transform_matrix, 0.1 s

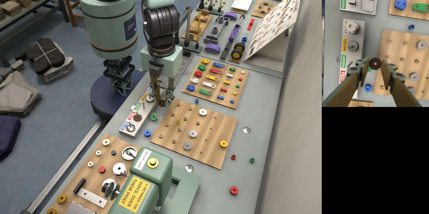R 550 -474 875, 2 0 -100, 100 -1 2, 34. Base. Camera 817 -1062 1590, -27 59 -76, 91 42 0
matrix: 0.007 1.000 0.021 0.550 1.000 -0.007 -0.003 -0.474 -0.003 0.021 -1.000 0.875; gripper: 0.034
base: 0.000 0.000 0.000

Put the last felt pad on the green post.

matrix: 0.008 1.000 0.001 0.503 1.000 -0.008 -0.002 -0.487 -0.002 0.001 -1.000 0.883; gripper: 0.028
